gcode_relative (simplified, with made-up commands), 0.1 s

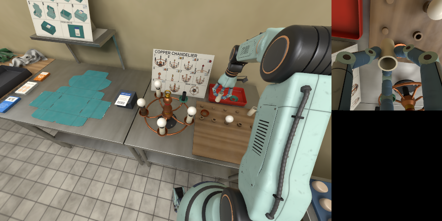R 531 -164 1007, -1 0 -100, -80 60 1, 24, tips 0 -19 146, 18 11 146, -17 10 146. Base. Head -4 54. Camera 43 205 1547, 59 -4 -81, -7 -100 0

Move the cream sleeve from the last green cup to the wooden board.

G91 G1 X-0.3 Y-1.6 Z-10.0 A0.0 B0.0 C0.0 S9.1
